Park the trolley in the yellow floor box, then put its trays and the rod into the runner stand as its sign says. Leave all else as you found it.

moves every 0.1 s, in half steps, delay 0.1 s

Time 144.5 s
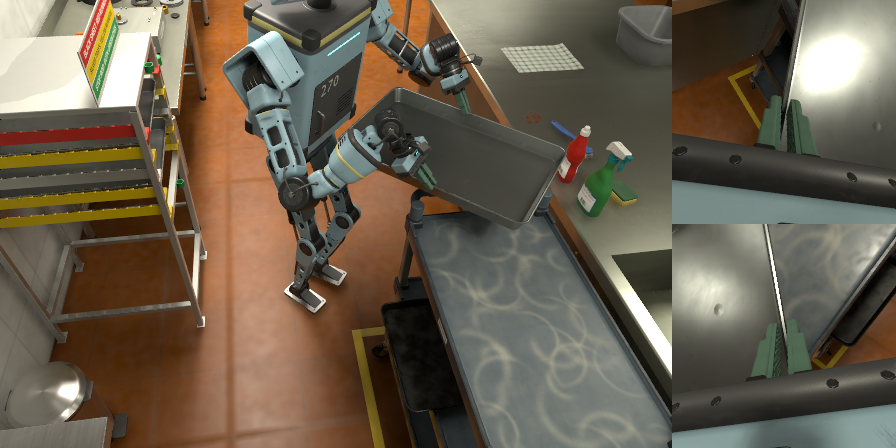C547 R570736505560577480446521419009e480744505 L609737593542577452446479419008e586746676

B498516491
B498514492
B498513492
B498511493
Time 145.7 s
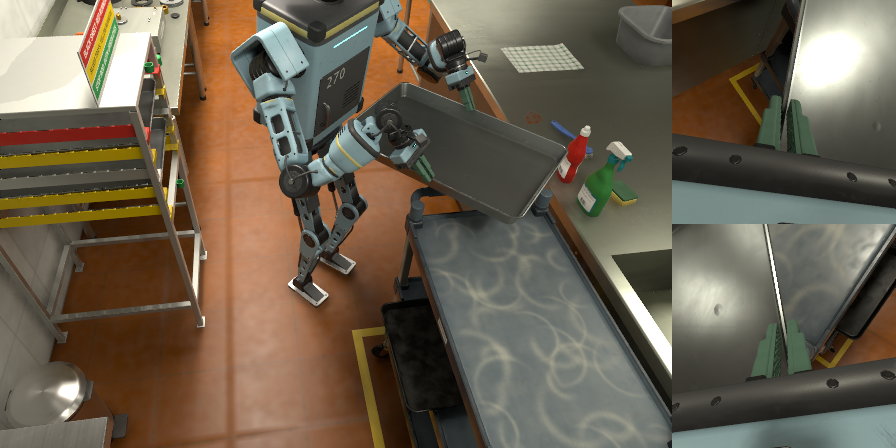C547 R569736512559577477442521422009e479744517 L613737598539577450441479422008e595746682

B498507483
B497508477
B496510472
B496512467
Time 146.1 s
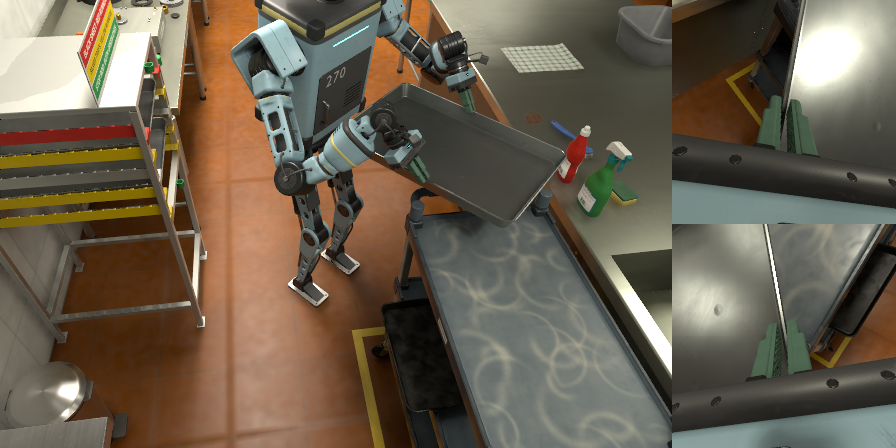C547 R564736511558577474438521425009e475744520 L613737595537577448438479425008e598746680

B496514463
B496515459
B495517454
B494519449
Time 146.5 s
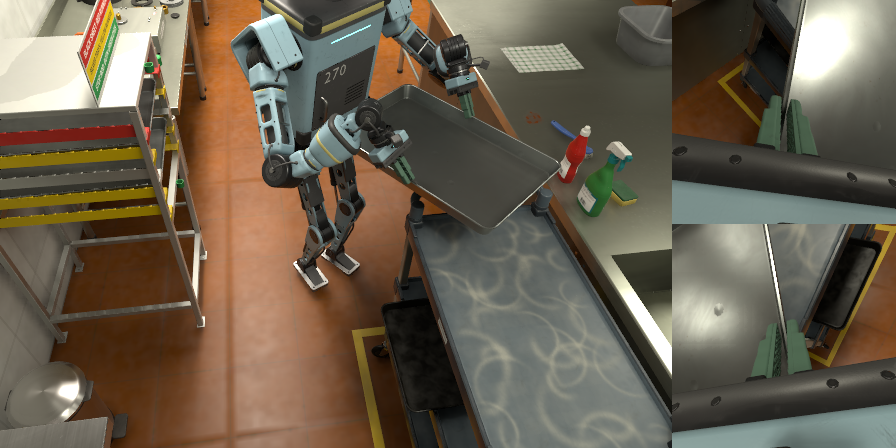C547 R553736510555577468430521432009e465744529 L610737587531577444430479432008e605746673

B494520444
B494522441
B494523438
B493524434
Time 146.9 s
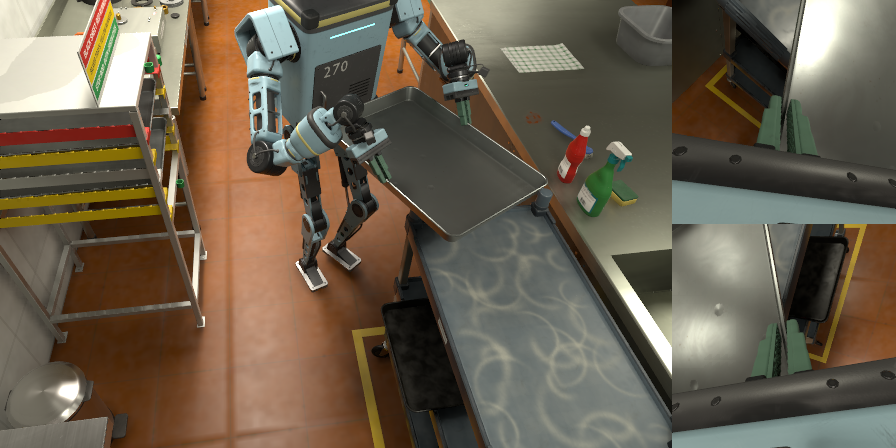C547 R536736510549577459420521444009e452744543 L605737577521577440420479444008e615746663

B493526429
B493527427
B492528424
B492529422
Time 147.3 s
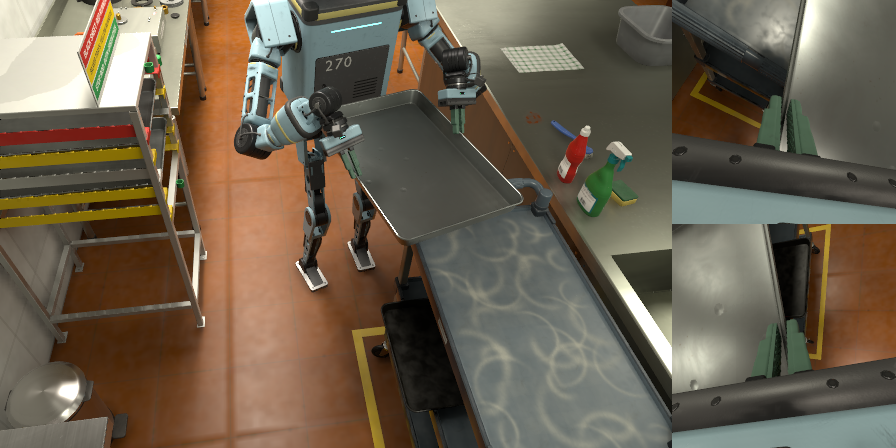C547 R515736514539577450410521462009e440744564 L597737565508577437410479462008e624746647

B492530420
B492530419
B492530417
B492531415
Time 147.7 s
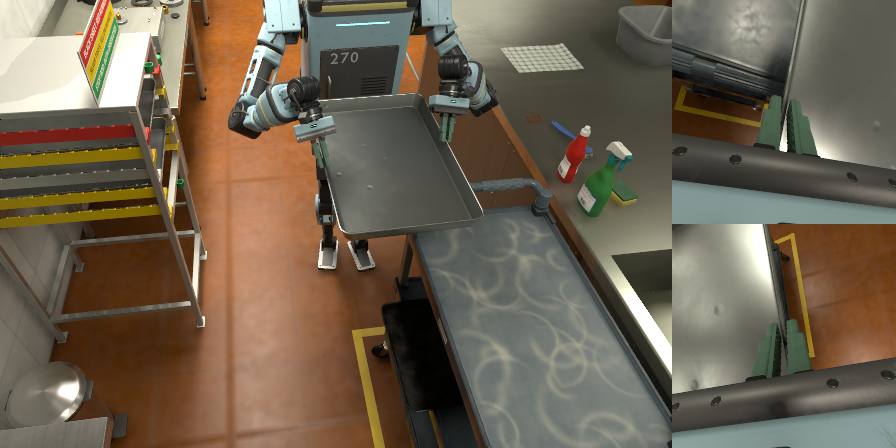C547 R493736524526577442403521485009e432744591 L584737555493577437403479485008e630746628

B492532415
B492532414
B492532413
B492532413
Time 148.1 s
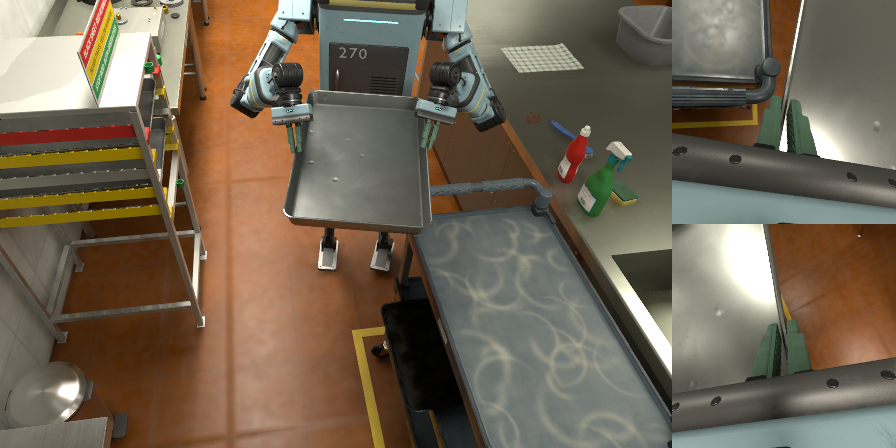C547 R472736541510577437403521510009e430744620 L568737547477577441403479510008e631746605

B492532413
B492532414
B492532415
B492531417
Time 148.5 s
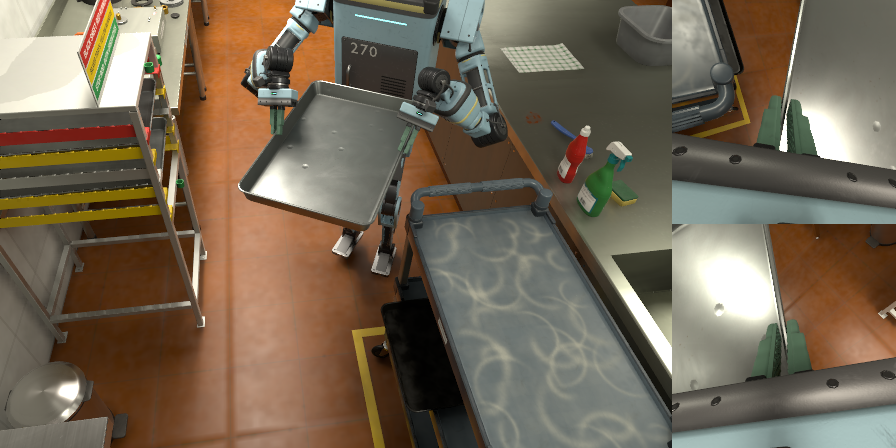C547 R456736562494577437409521535009e437744650 L550737543462577449409479535008e627746583

B492530417
B492529420
B492529422
B492528425
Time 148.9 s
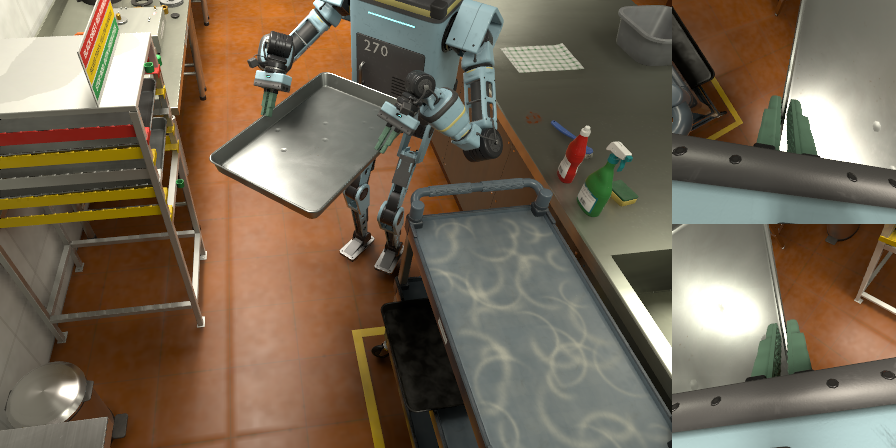C547 R447736586478577440420521556009e449744676 L533737544451577460420479557008e617746564

B493527428
B493526431
B493524434
B494522438
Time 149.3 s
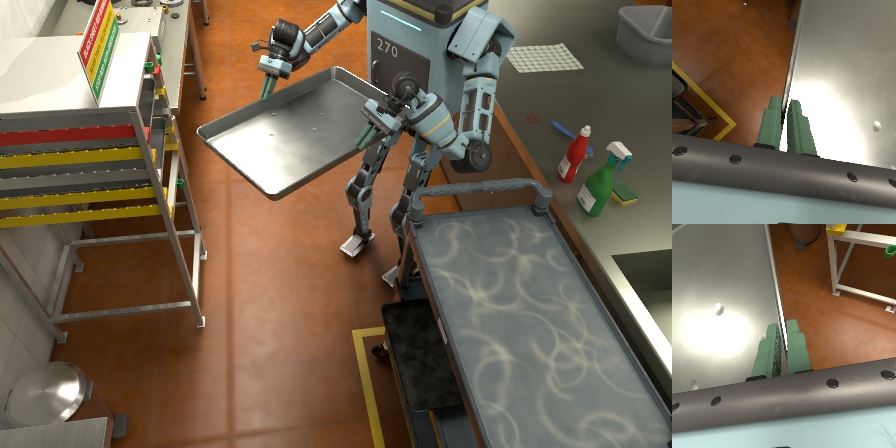C547 R444736608466577446435521573009e466744695 L519737548443577471435479573008e605746549

L502496498 B494521441
B494520446
B495519450
B495517454
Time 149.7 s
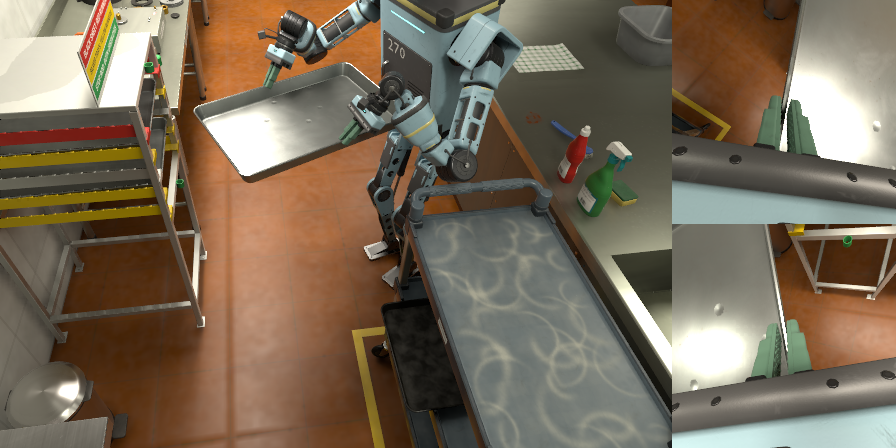C547 R445736626457577453449521583009e482744708 L508737554439577482449479583008e593746540

B495515459
B496513463
B497512468
B497510473
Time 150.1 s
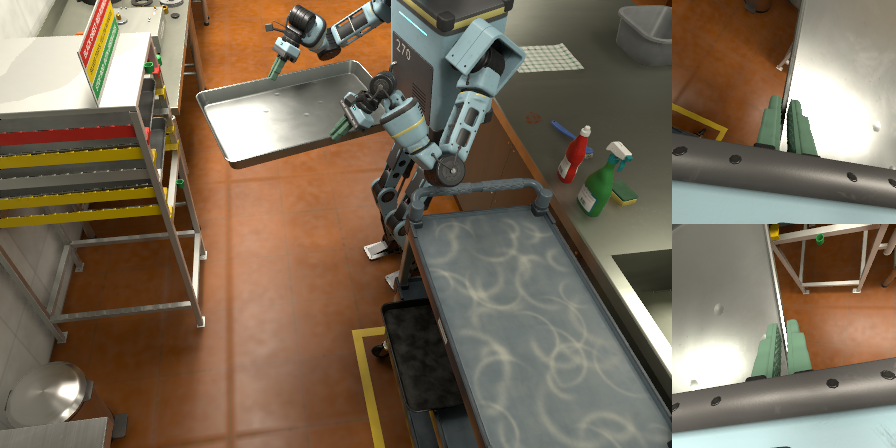C547 R448736639451577459460521589009e495744715 L501736559437577490460479589008e583746534

B497508478
B498506483
B499504489
B499502494
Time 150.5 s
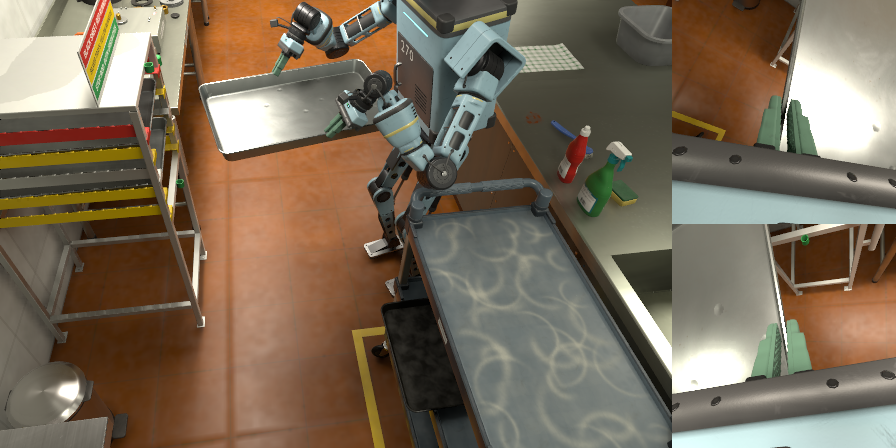C547 R450736646448577463466521592009e502744719 L497736562437577494466479592008e578746532

B502500494
B510496482
B520492465
B528489453
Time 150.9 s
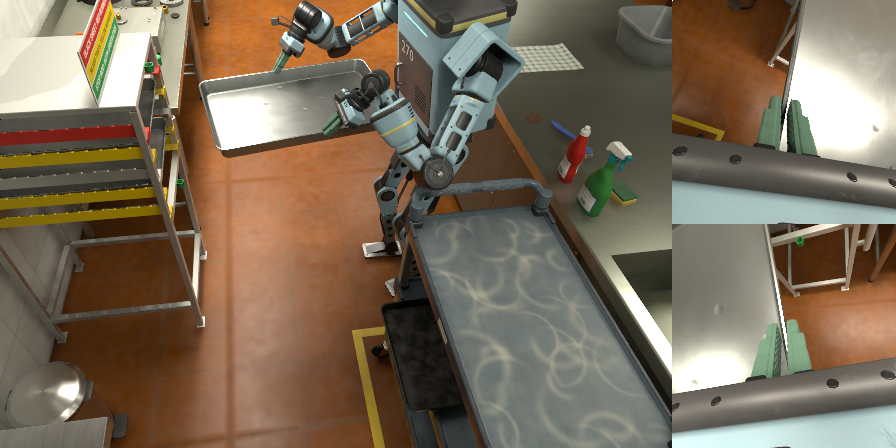C547 R449735649447577465469521593009e503744721 L494736564436577496469479593008e573746532

B529489451
B523491460
B512495478
hold
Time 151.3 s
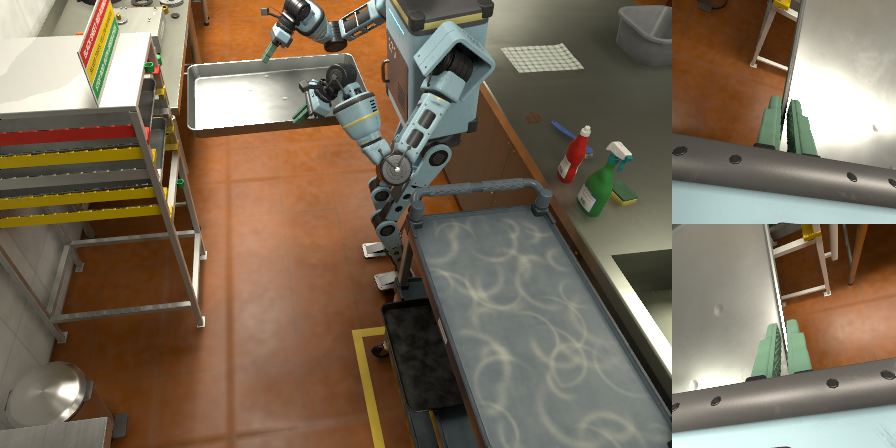C547 R437737669443577472482521596009e502744732 L470737579437578505482479596008e546746536

hold
hold
hold
hold
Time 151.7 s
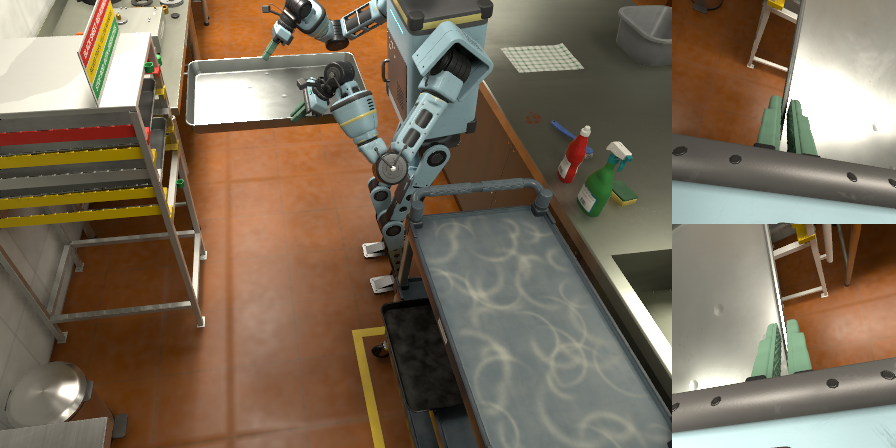C547 R438736671442577473483521596009e502744733 L470736580436577506483479596008e544746536

hold
hold
hold
hold
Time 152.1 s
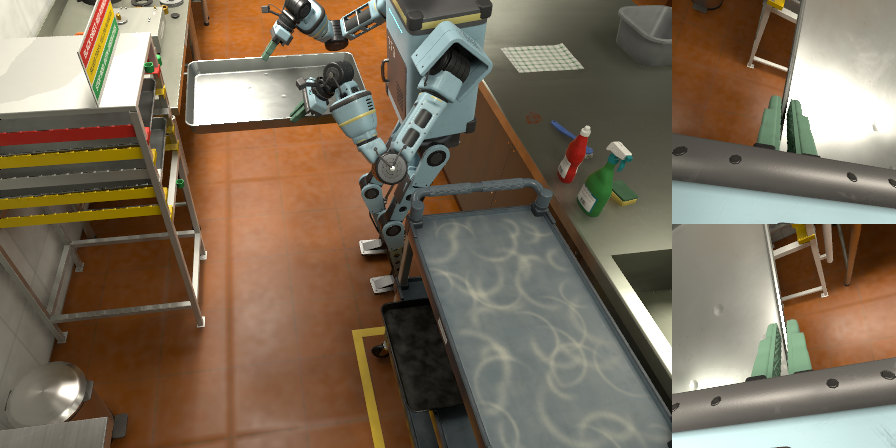C547 R438736671443577473483521596009e502744733 L470736580437577506483479596008e544746536

hold
B506500499
B520501497
B535501495
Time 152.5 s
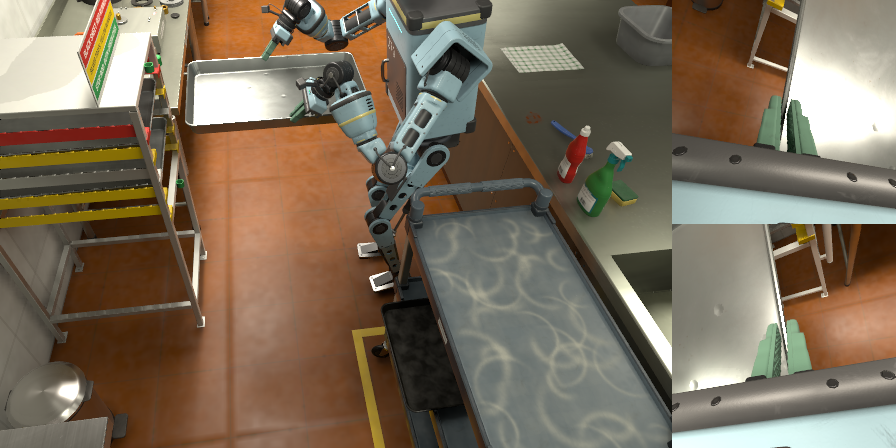C547 R437736671442577473483521596009e502744733 L470736580436577506483479596008e543746536

B546502494
B547502493
B539501494
B523500497
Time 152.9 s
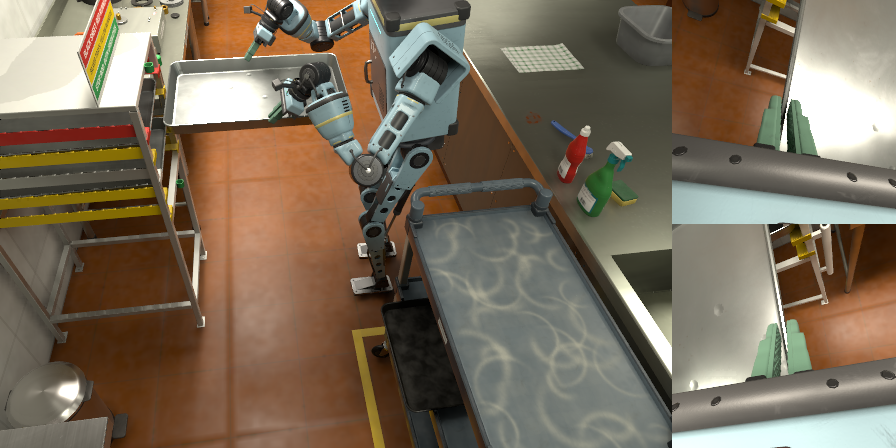C547 R419736669442577474485521596009e486744731 L450737578437577507485479597008e524746533

hold
hold
hold
hold
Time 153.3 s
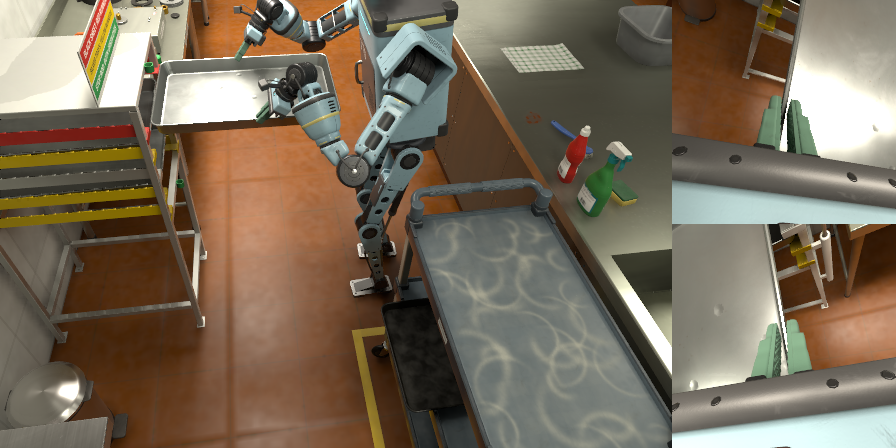C547 R414736669442577474485521597009e481744730 L445736578437577507485479597008e517746532

hold
hold
hold
hold
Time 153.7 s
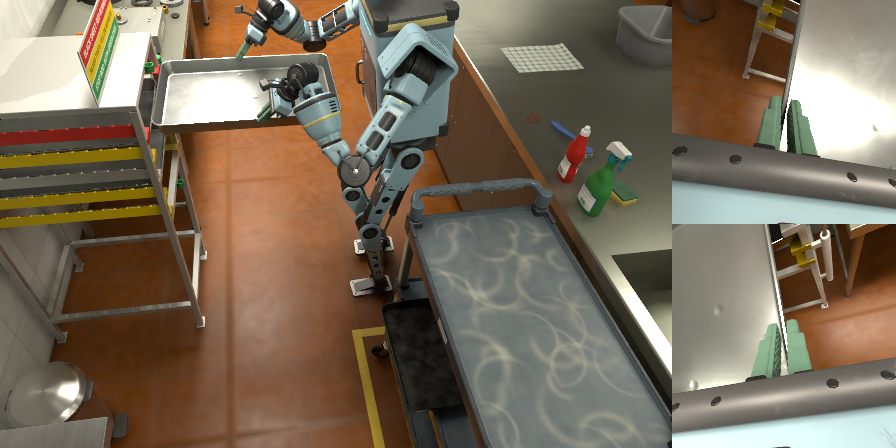C547 R414736669442577474485521597009e481744730 L445737578437577507485479597008e518746532

hold
hold
R502542500500500500500 L502542500500500500500
R504584501 L502586502
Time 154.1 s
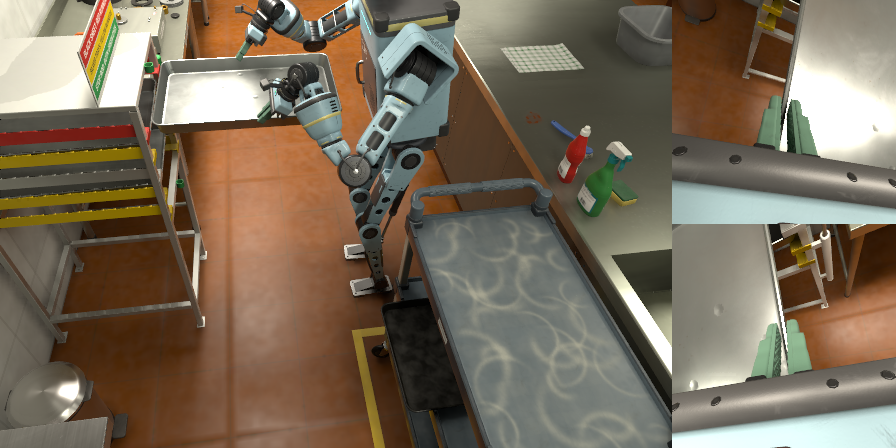C547 R415736669442577474485521597009e481744730 L445737578437577507485479597008e518746532

R506606501500500500500 L504606503
R504600499 L502600502
R504602499 L502602502500500500500
R504598499 L504598503
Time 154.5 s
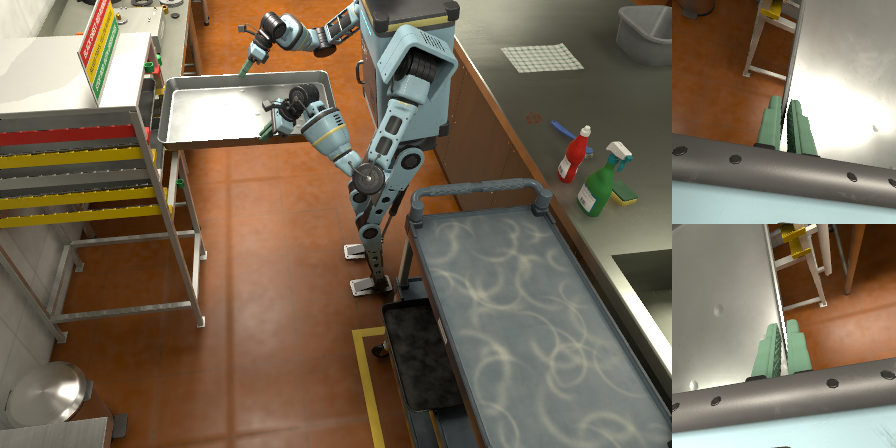C547 R415756670441577475486521597009e491753733 L445757578436577507486479597008e531754532

R504558499 L504558501
R502520498 L502518500
hold
hold
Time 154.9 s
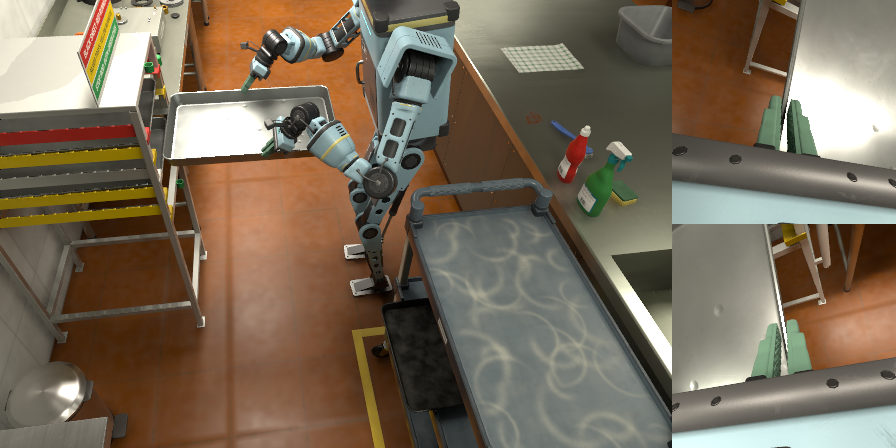C547 R415769670441577475485521597009e497756734 L445770578436577508486479597008e538757532

R502500498 L502500502
R504510499e502510502 L504510503500500500500e500508502
R506526499500500498500e502526498 L504526503500500498500e501526506
R506542499e501546496 L506540503501500496500e499544508
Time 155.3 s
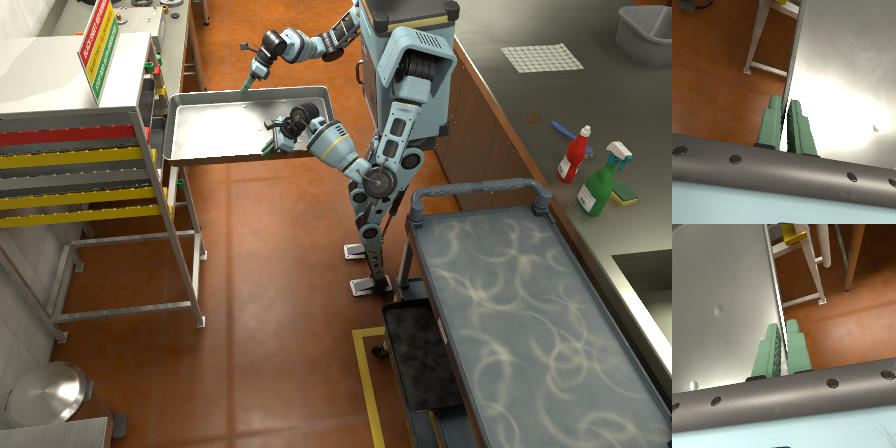C547 R415771670442577475485521597009e497757734 L445771578437577507485479597008e538758532

R502544498498500498500e499558494 L504542503500500498500e497556510
R502548500e501564494 L502548502e501562510
R500546500e503562494 L500548502e503562510
R500538498e499558496 L500540500e499558508
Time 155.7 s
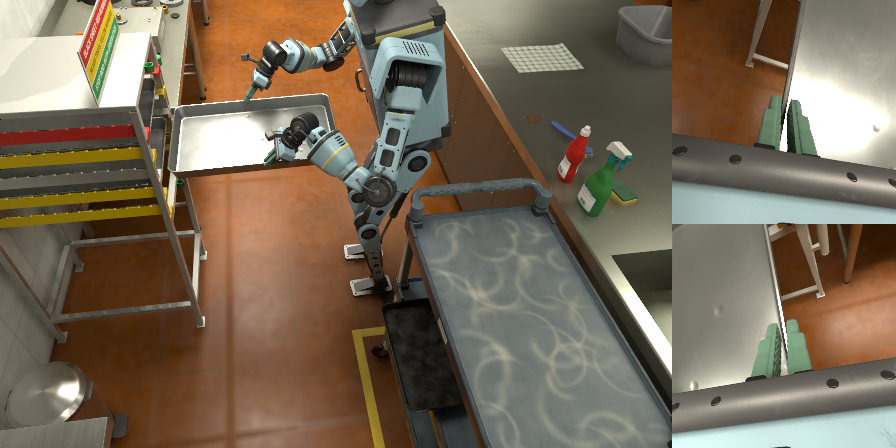C547 R416783670444579475486521597009e498769733 L446783579439579508485479597008e539769534

R500532498e495556495 L500534500e493556505
R500532498e495556495 L498532500e491556505
R498532500e495554495 L498532500e493554505
R500532500e497552496 L500534500500500502500e495554507
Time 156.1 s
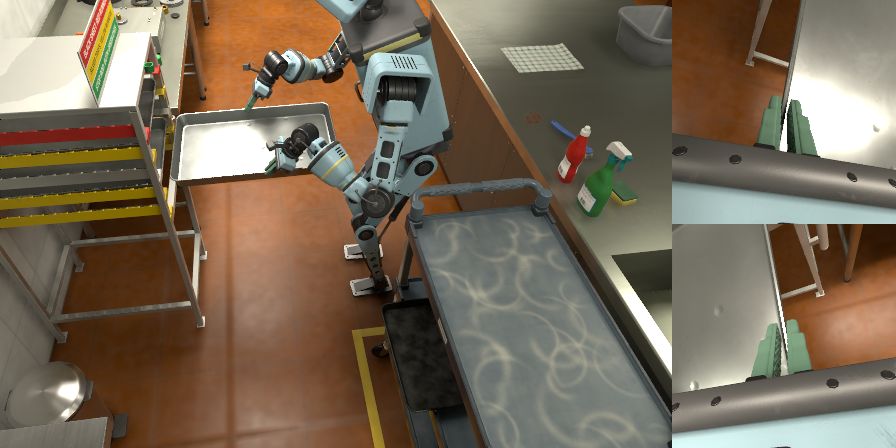C547 R416792670444579475486521597009e497781732 L446792579439579508485479597008e539781536

R500532500499498504500e497552496 L500536500e497552508
R500532500e499550496 L500534500e497552506
R498534500e497550496 L500534500500500502500e495550507
R498534500e499550496 L498536500e495550507
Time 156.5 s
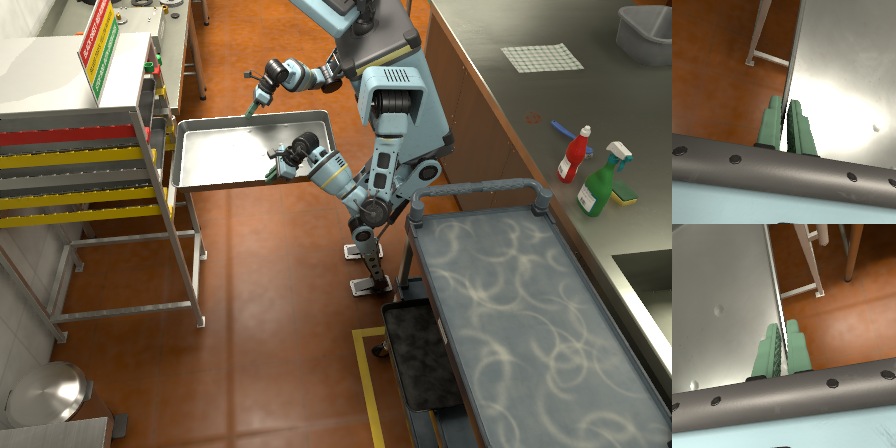C547 R416800670443578475486521597009e497793731 L446801579438578508485479597008e538793537

R500534500e499548496 L498534500e495548507
R500532500500500502500e499546496 L500534500e499546508
R500534500e501546496 L500534500e499546510
R500534500e503546494 L500534500500500502500e501546510
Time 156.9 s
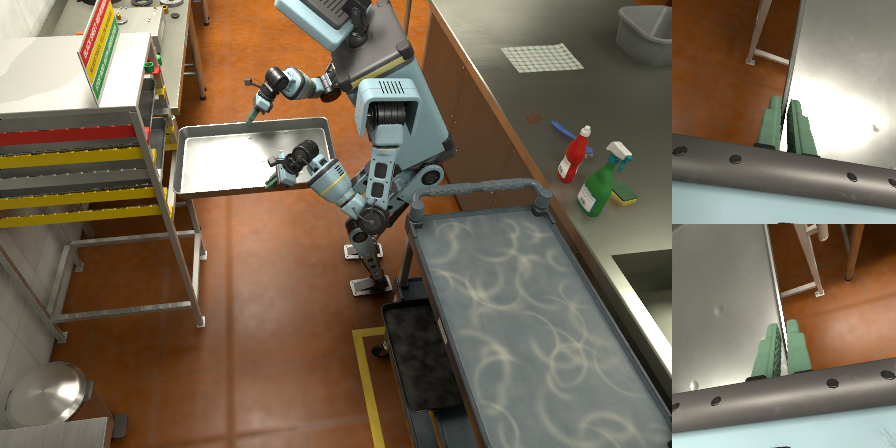C547 R416808670443578475486521597009e496803730 L446809579437578508485479597008e537804539

R500528500e501544492 L500528500e497544510
R500520500500500502500e495542491 L500522500e492544511
Re497526492 L498508500500500502500e494528511
Le499510508
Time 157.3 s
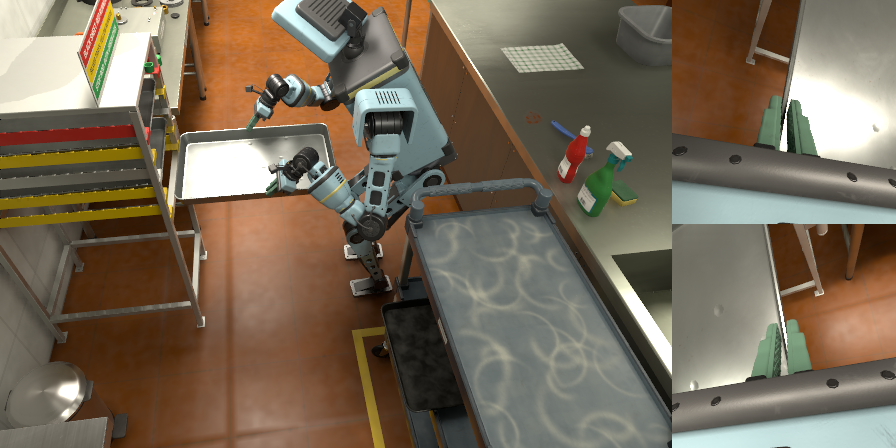C547 R416815670442578475486521597009e496813728 L445815579437577508486479597008e537813541

R500496500498500502500
hold
hold
R498500500 L500500500
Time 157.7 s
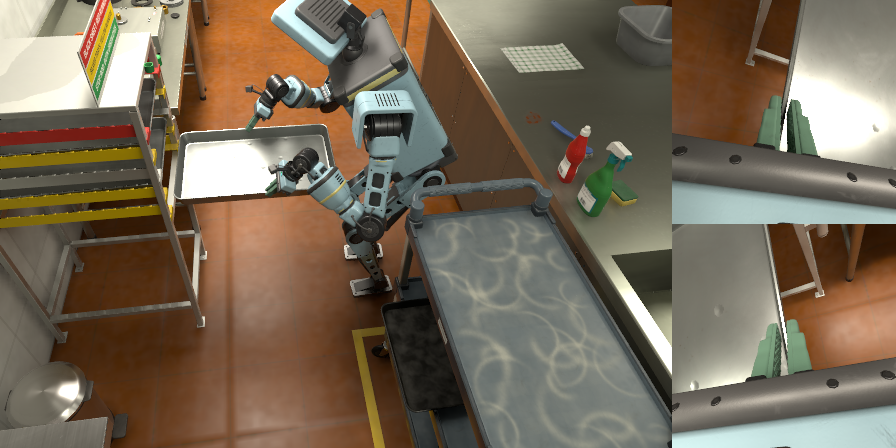C547 R415815670442577475485521597009e496814727 L445815579436577508486479597008e537815542

R484498496 L488498498
R471496494498498502500 L472498496
R459498492 L460498495
R453498492 L454498494
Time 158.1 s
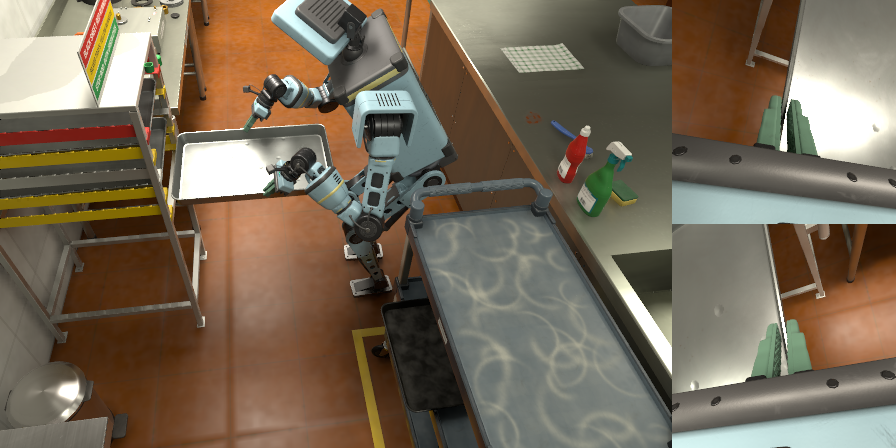C547 R412815669442577474485521597009e493813726 L442815578436577507485479597008e534815543

R447496491 L449498491
R443498488 L443498490500500500500
R427498486500500502500 L427498488
R411496484 L411498488
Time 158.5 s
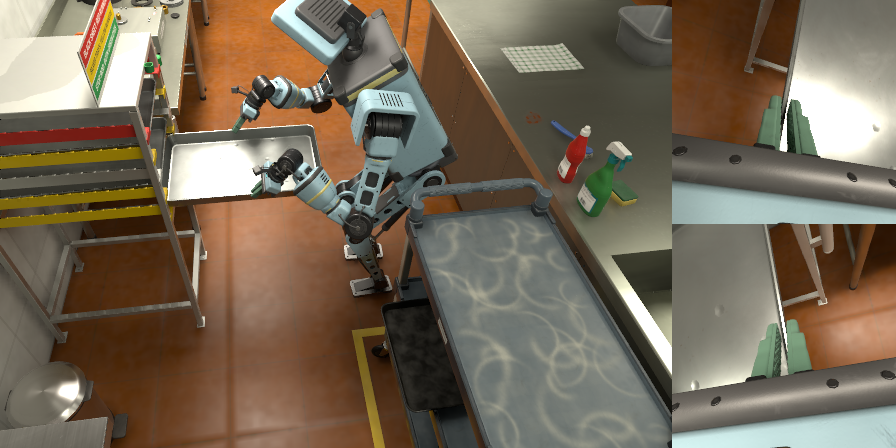C547 R400815667442577474485521596009e485811722 L431815576436577507485479597008e525814544

R405496483 L403498487
R404496481 L403498487
R404496481 L403496485
R404496481 L403496487
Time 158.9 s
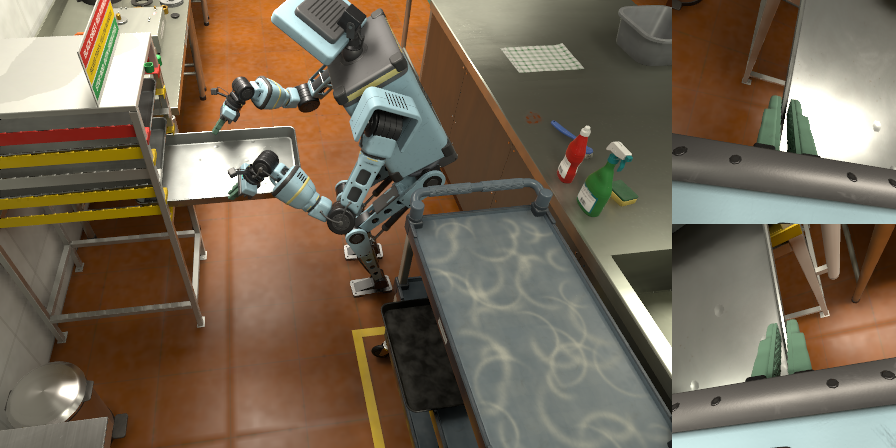C547 R380815664442577474485521597009e472804714 L410816573437577507485479597008e509810546

R406496481 L403496487
R408494480 L407496488
R426496482 L425498490
R445498487 L444500495
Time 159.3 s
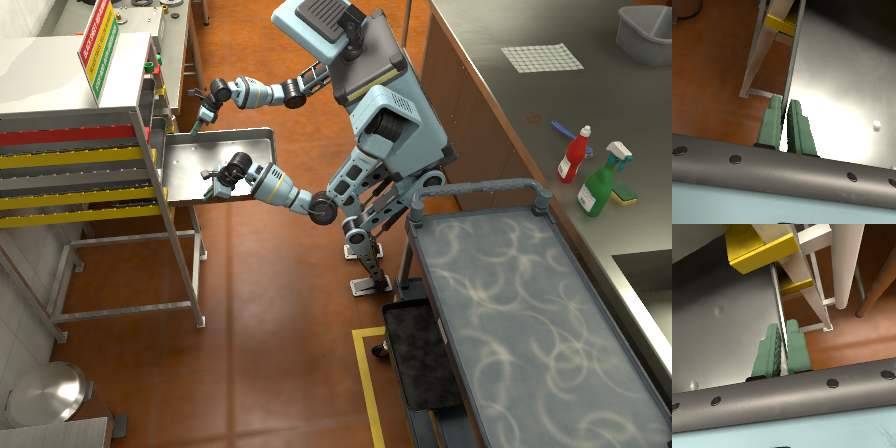C547 R359815661442577474485521597009e459793705 L389816569437577507485479597008e494802550

R461502489 L460502499
R469502490500498500522 L470502500
R485502492 L484500502
hold
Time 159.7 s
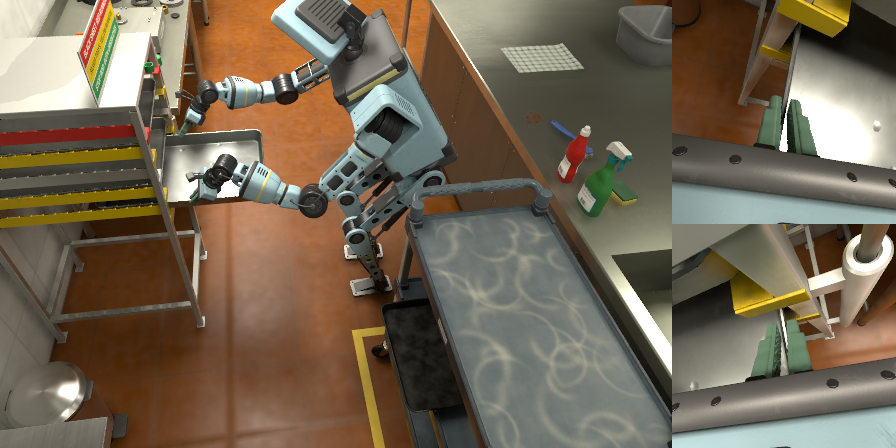C547 R348815659441577474485521597015e452785699 L379817568437577507485479597009e487797552

L500498500
R502498502 L496498499
R510482503 L476498497
R524466501500500500496 L456498494
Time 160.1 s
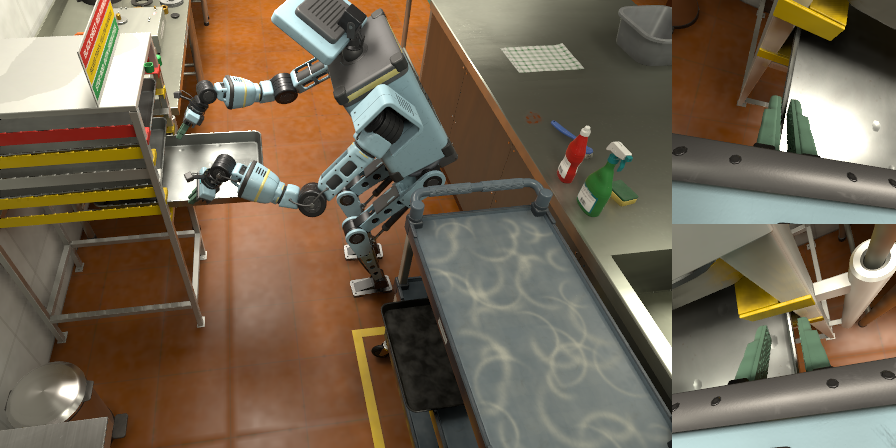C547 R348815659442577474484521597031e452784699 L378817568437577507486479597008e486797553

R547468492502498502500 L446498493500496502500
R573482481504496503496 L446498493
R590494476506494503500 L452500494
R597498470508494503496 L467498494
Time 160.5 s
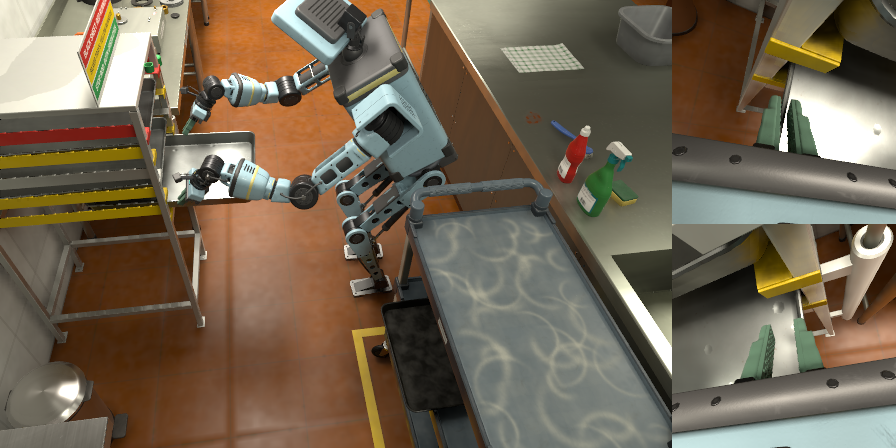C547 R358809657441576474483519597023e457791702 L368817566437577507486480597009e478790556

R599500471508494503500e546546518 L484498498
R601500467507494505496e544542518 L494498499
R601500469507494505500
R601502469508494503495
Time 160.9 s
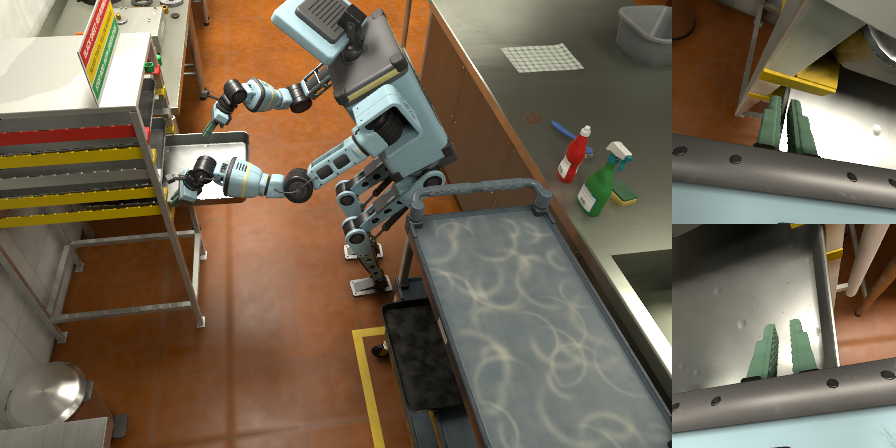C547 R379809650439576476478513597015e467801706 L363817566436577507486479597009e475786558

R599502469506494503500
R599500469506494503500
R603500467508494503500
R601500467508494503491
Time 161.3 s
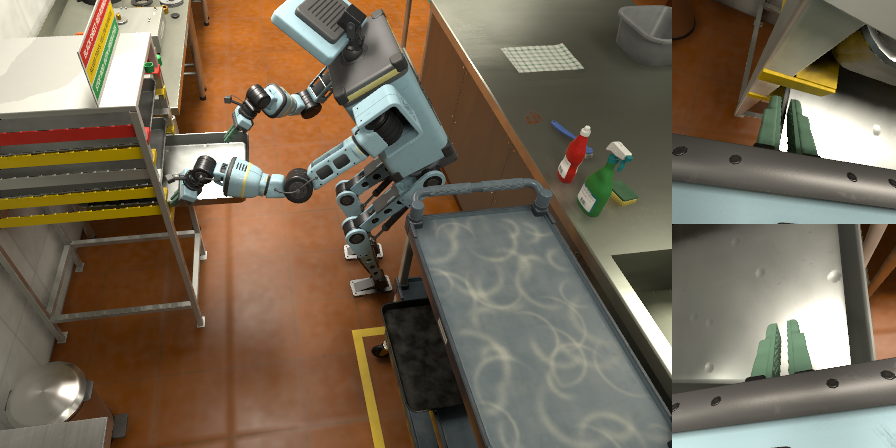C547 R401809644438575476473508596009e476808707 L363817566436577507486479597009e475786558

R599502467507494505500
R591506470507494505500
R568522477505494505500
R538540485501496506500e534514517
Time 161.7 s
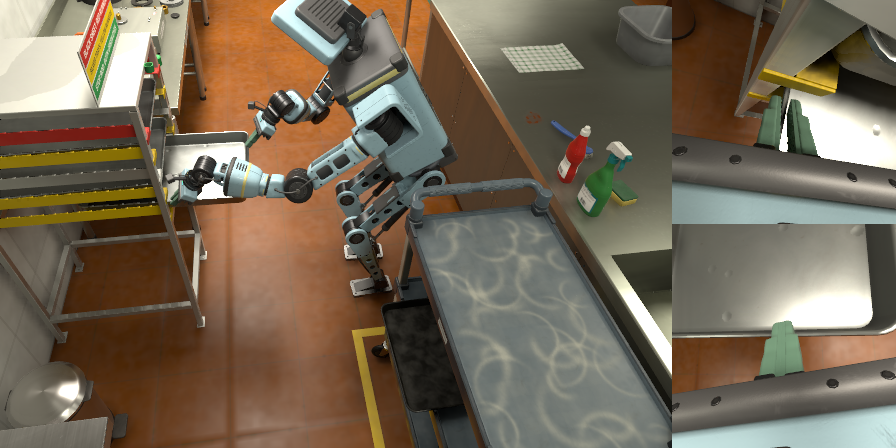C547 R422809637436574478469502595000e484813705 L363817566436576507486479597009e475786558

R511554491499500508500e531512528
R491558495497500508500
R474542495497500506500
R466518496
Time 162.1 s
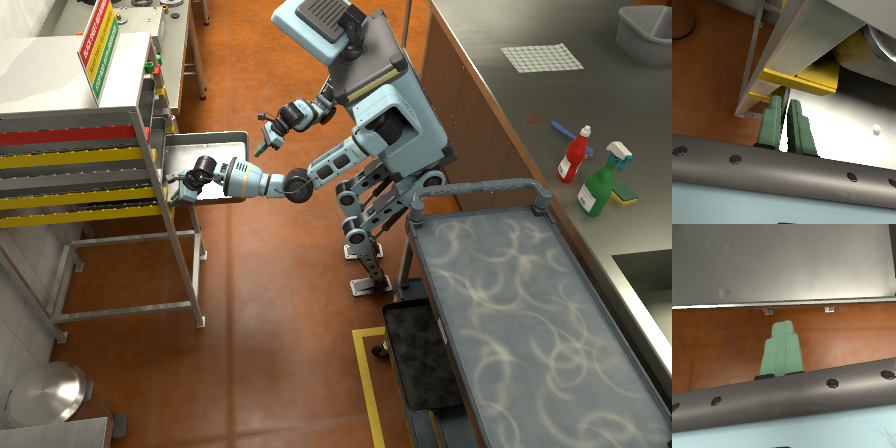C547 R426820634433570477467500595000e491816709 L364817566436576507486479597009e475786558

R476502495
hold
R500500500
hold
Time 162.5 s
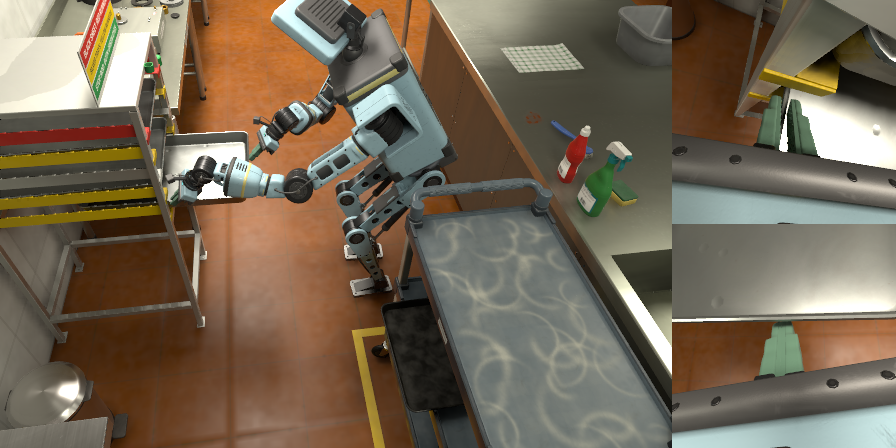C547 R421822633432569476467500595000e490816709 L363817566436576507486479597009e475786557

hold
hold
R490500499500500502500 L500500498500498500525
R478498497499500504500 L502498498
R464498495499500506500 L512492502
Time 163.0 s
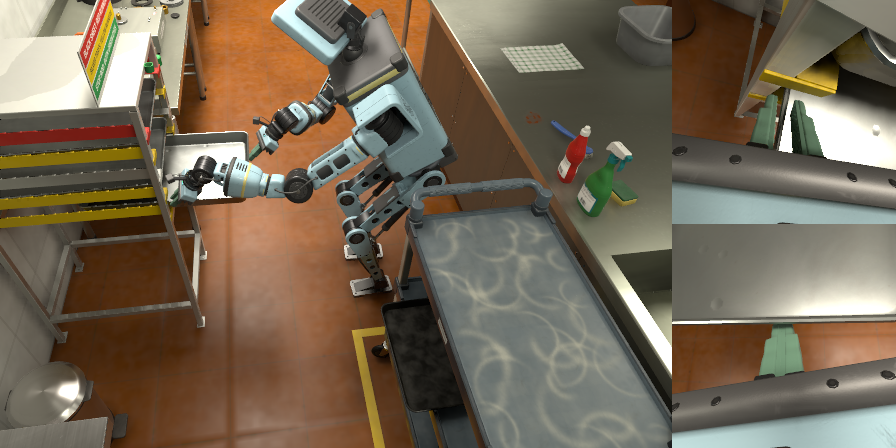C547 R420822633431569476467500595000e490815709 L363817565436576507486479597024e475786557

R452498494497500506500 L526482505
R439500490497500508500 L545466508
R425498488497500510500e465484491 L561454510
R415498487496500512500e459480489 L573446510
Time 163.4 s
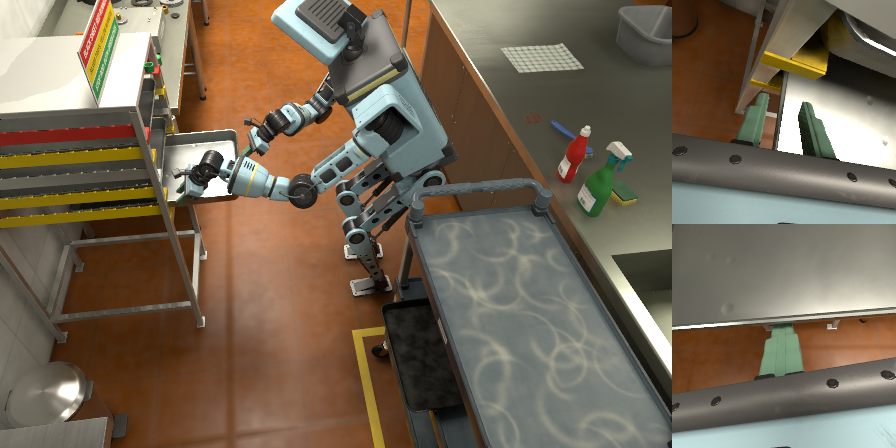C547 R409822632428565475467500595000e486814707 L371811567436576507485479597034e479790555

R403498485496500512500e458476480 L583444515500500498500e536526471
R399500483496500514500e459474474 L587444516
R395500482494500513500e457472472 L589444516
R395500482494500513500e456470468 L589444516
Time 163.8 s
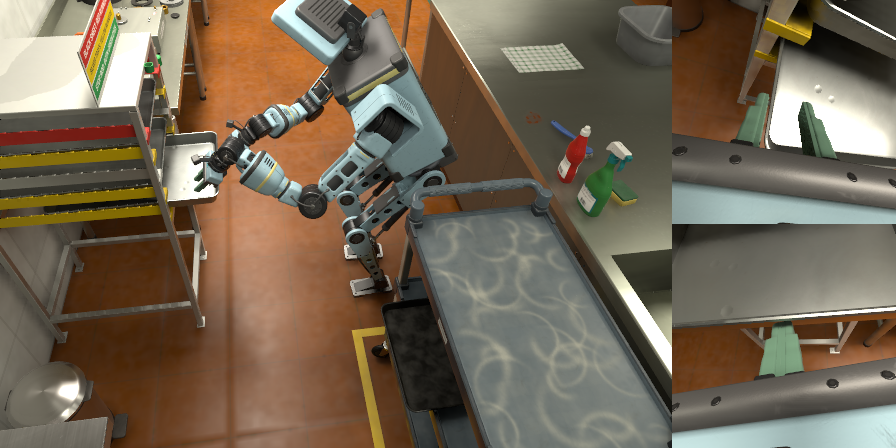C547 R389822628423558474467499595000e477809703 L389798570436576506485479597034e487796549

R397498482494500513500e454466464 L589444516
R397500482496500514500 L590444518500500498500
R397500482496500512500 L588444518
R407500484497498510500 L583448515501500496500e502494488
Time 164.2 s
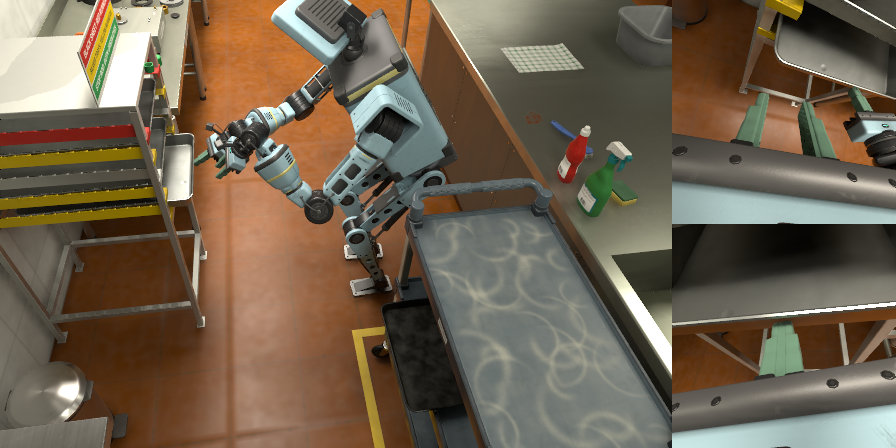C547 R366822625418549472468500595000e467802695 L408786574436576506485479597034e491799546

R421498487497500510500 L573454514e498482471
R441498490 L557462512500500498500e497476463
R459502492500500502500 L539474507e497476465
R470502496 L522486503e497484479
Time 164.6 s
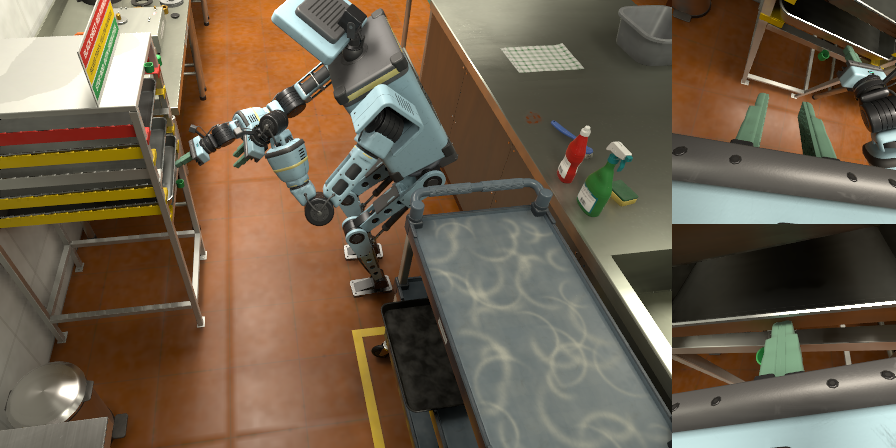C547 R351822622415544471468500595000e459791685 L422777576436577506484479596034e492796541

R478502497 Le499494492
R488502498500500500500
hold
hold
